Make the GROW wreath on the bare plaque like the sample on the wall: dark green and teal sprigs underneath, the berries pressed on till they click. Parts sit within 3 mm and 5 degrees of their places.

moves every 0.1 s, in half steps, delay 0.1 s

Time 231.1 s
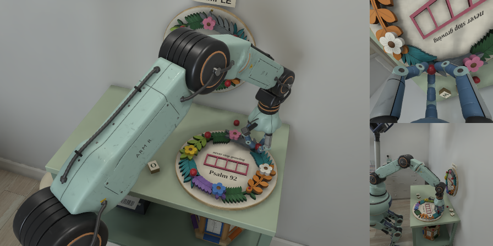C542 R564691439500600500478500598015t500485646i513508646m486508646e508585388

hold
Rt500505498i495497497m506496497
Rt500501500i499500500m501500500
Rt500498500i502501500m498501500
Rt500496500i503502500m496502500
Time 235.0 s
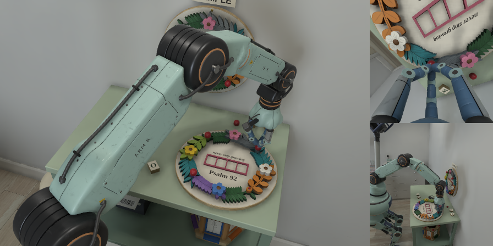C542 R564687439500600500478500598000t500494647i507505647m493504647e507583387

R500520500
R499526502
R499530502
R499534502
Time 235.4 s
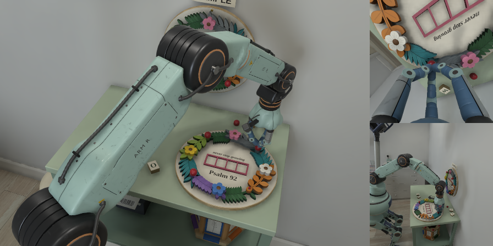C542 R564687439501600501478500598000t500495647i507505647m493505647e507583387

hold
hold
R499524502t500505497i494496496m507495496
R499512502t500496499i501500498m499500498
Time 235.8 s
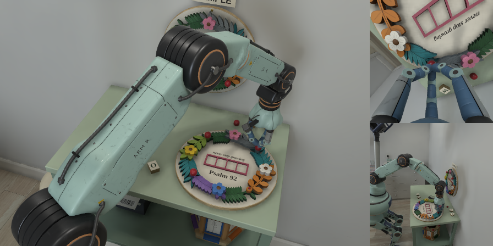C542 R564687439501600501478500598000t500495647i507505647m493505647e507583387

R499506502t500485500i509505499m490505499
R500498500t500486500i513507501m487507500
Rt500482501
R500496500t500492500i507503501
